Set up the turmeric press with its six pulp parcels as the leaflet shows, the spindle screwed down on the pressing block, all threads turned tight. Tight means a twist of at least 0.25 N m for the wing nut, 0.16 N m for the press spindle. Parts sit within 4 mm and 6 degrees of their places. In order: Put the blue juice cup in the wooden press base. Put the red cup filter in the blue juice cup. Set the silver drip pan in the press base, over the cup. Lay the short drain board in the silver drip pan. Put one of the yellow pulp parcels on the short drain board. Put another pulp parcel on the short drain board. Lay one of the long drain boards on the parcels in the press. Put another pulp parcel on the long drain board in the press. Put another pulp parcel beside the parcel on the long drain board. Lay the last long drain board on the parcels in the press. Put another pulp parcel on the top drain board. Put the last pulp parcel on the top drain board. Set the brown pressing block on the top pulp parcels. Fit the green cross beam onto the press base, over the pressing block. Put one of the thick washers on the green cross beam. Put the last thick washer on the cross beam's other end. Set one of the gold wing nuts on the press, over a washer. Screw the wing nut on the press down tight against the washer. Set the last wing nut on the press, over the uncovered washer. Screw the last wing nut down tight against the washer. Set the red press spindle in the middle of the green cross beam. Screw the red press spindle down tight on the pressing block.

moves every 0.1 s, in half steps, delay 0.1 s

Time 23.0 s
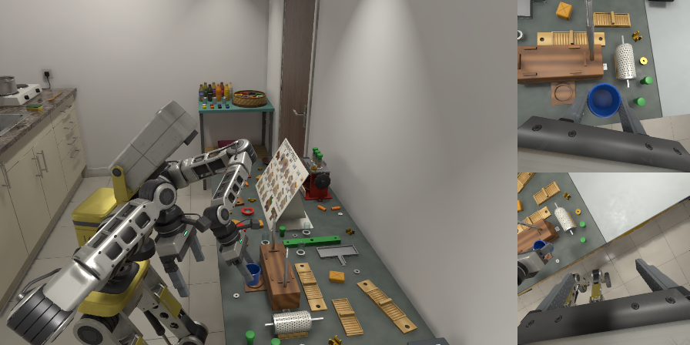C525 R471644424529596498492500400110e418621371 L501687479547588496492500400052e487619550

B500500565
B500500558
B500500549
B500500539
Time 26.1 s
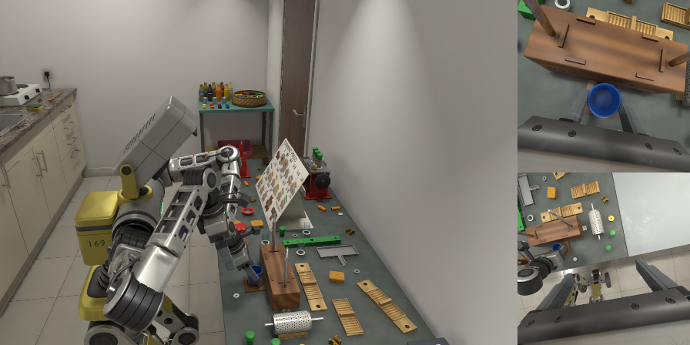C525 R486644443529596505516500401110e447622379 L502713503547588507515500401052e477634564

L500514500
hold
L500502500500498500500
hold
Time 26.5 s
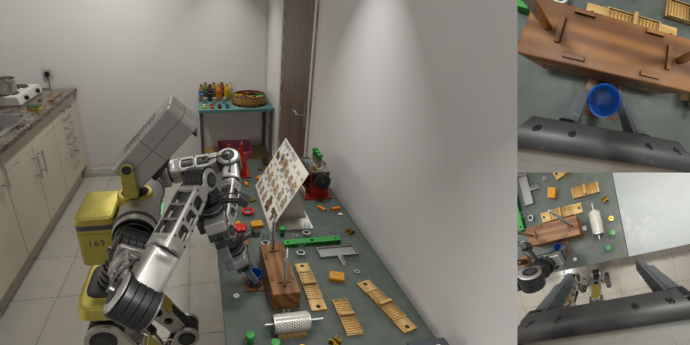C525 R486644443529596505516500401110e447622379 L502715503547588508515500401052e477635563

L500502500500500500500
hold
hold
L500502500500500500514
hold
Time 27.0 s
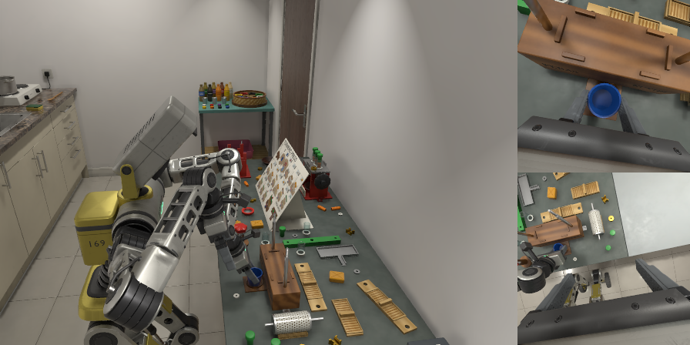C525 R486644443529596505516500401110e447622379 L502715503547588508516500401066e477635563

L500502500
hold
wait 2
L500478500
L500454502
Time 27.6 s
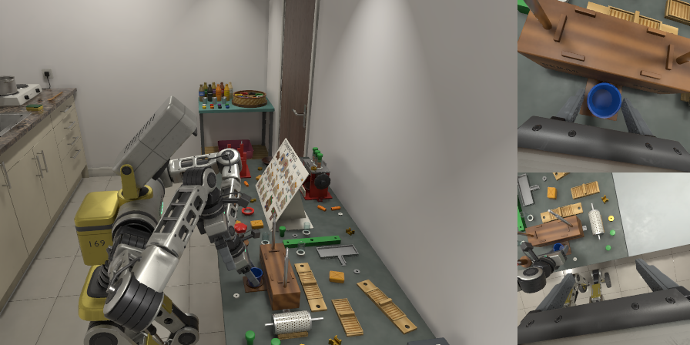C525 R486644443529596505516500401110e447622379 L502716503547588508516500401066e477635563

L499432508499492504500
L496422522499486506512
L495440554498480510500
L492466584496476512500
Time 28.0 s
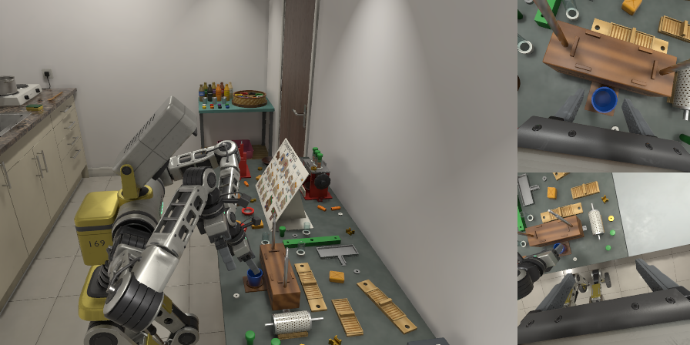C525 R486644443529596505516500401110e448622379 L502700507544589510523500403078e474625571

L492484600496476512500
L491492604496476510500
L491494604496476510500e453494586
L491496606496478512500
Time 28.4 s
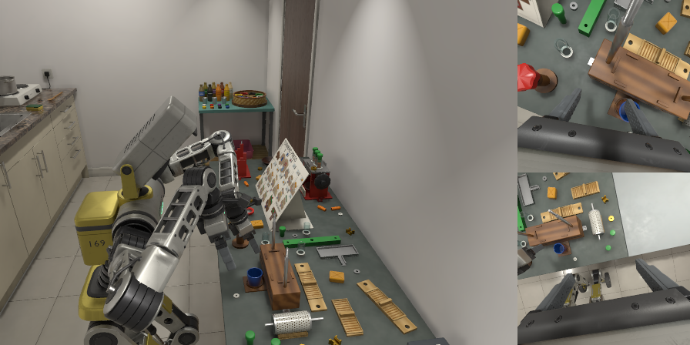C525 R486644443529596505516500401110e448622379 L500697526535593514538499408078e468625586

L491496606496478510500
L491494606496476510500
L491494604494476509500
L493494604494476509500
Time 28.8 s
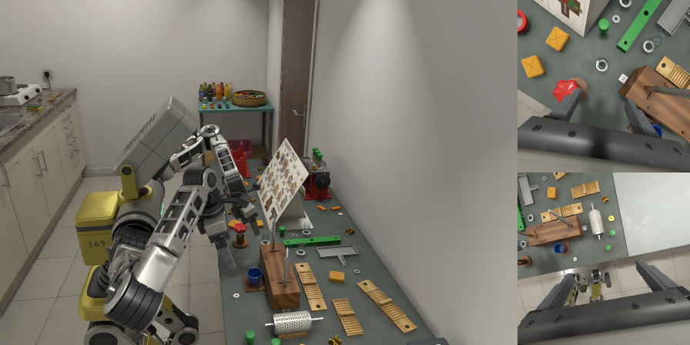C525 R486644443529596505516500401110e448622379 L498696549525595516554500416078e455626604

L493494604494476509500e432510554
L493494604494478509500e431510547
L491494604492478509500e435516540
L491496604493476507500
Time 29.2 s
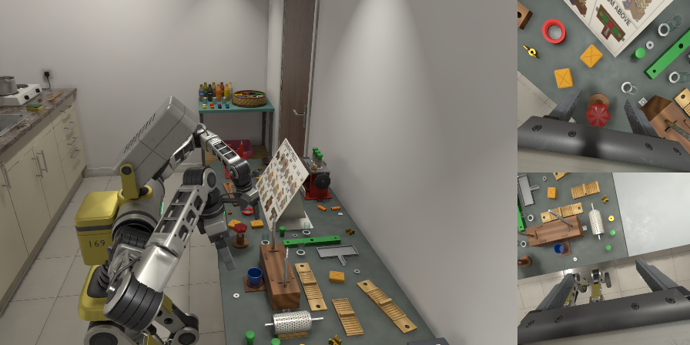C525 R486644443529596505516500401110e447622379 L496694576514598514570500428078e436630619

L493494604493476507500
L491494602493476507500
L492496600493478507500
L492500600493476507500
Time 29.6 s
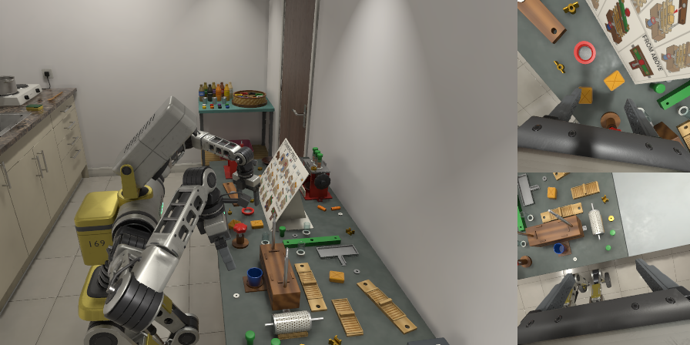C525 R486644443529596505516500401110e447622379 L494693599507599509582500442078e424635625

L495514594491474507500
L495530582489474506500
L496554550491478505500e498510502
L497566516493482503500
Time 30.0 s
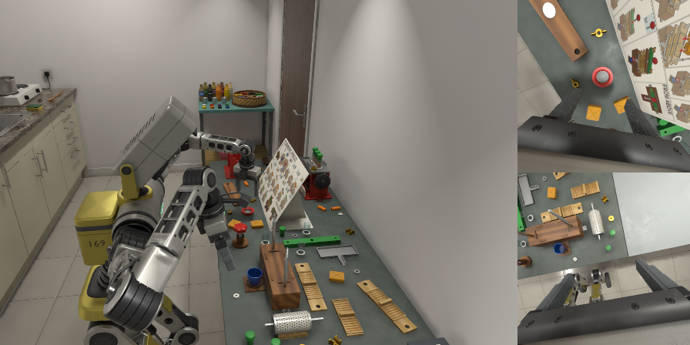C525 R486644443529596505516500401110e447622379 L493698618501600502591500459078e421638626

L500554500
L500536500
L500516500
hold
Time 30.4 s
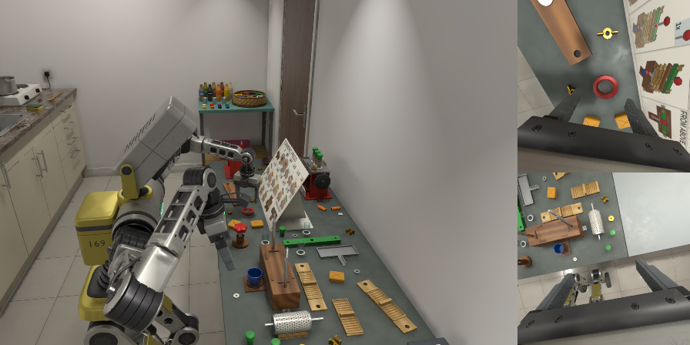C525 R486644443529596505516500401110e448622379 L492708619500600500593500464078e422640626

hold
hold
L500500500
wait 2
L502520500500498500500
L504540501
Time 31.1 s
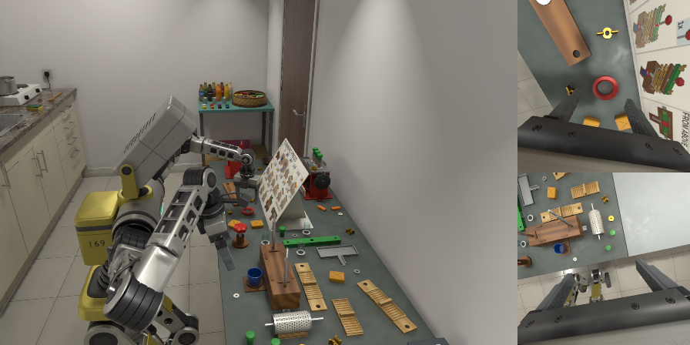C525 R486644443529596505516500401110e448622379 L493709619500600500593500464078e422640626

L504550499
L504550499
L502540500
L502528500
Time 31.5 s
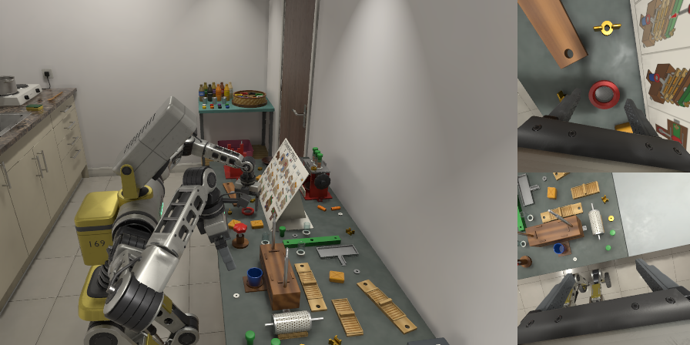C525 R486644443529596505516500401110e448622379 L493719619500600500594500465078e425643625

L500514500
hold
hold
L500498500500500500497
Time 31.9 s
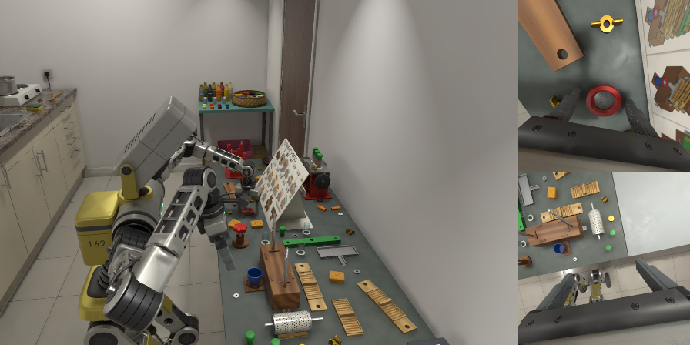C525 R486644443529596505516500401110e448622379 L493722619500600500594500465078e426643625

hold
L500500500500500500497
hold
L500500500500500500497
